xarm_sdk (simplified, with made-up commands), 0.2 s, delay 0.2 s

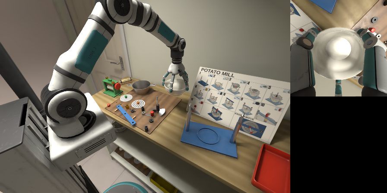R 672 66 1217, 0 1 -100, -8 100 1, 150, tips 0 -87 147, 80 -27 147, 48 65 147, -48 65 147, -80 -27 147. Base. Camera 96 -456 1650, 44 70 -56, 81 -58 -10
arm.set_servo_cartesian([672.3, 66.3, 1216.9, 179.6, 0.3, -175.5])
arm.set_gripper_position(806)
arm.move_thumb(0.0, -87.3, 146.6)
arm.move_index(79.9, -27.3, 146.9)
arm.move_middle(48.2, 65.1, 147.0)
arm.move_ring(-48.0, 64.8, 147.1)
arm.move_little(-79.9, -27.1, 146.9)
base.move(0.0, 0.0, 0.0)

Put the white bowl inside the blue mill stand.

arm.set_servo_cartesian([660.3, -14.4, 1277.2, 180.1, -0.1, -175.0])
arm.set_gripper_position(725)
arm.move_thumb(0.0, -78.4, 149.0)
arm.move_index(58.5, -19.2, 150.8)
arm.move_middle(34.2, 49.1, 150.0)
arm.move_ring(-35.3, 48.5, 150.1)
arm.move_little(-58.7, -19.1, 150.8)
